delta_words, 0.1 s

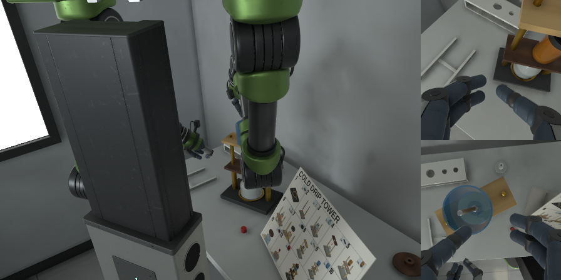R 77 571 1177, 21 97 12, 53 -1 -85, 49, tips 0 -33 146, 12 33 147, -12 32 146. L -97 719 1187, 28 82 50, 88 0 -48, 12, tips 0 15 145, 12 -14 146, -12 -14 147. Base. Camera 1690, -5 48 87, 100 10 0

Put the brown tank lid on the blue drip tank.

R right 53 down 15 near 43 tipaway 3 cw 2 tipright 6 open 2t500499500i500501500m500501500 L right 1 tipaway 0t500500500i500500500m500500500 B500500500
